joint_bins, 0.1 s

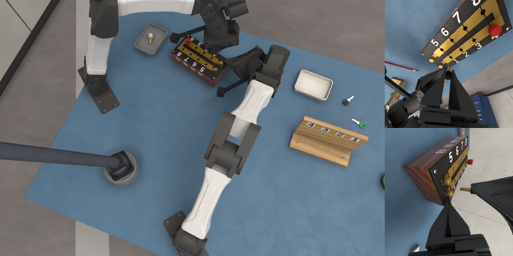R joints 32 49 73 10 42 43, 459 120 64, 3 90 -44, -21 44 87, 0. L joints 21 22 81 61 86 -13, 430 155 109, 24 -17 -96, 58 82 0, 13. Camera 95 -338 1060, 14 30 -94, 85 -52 -4

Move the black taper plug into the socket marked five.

128 128 128 127 128 128 0 130 124 136 128 129 130 29
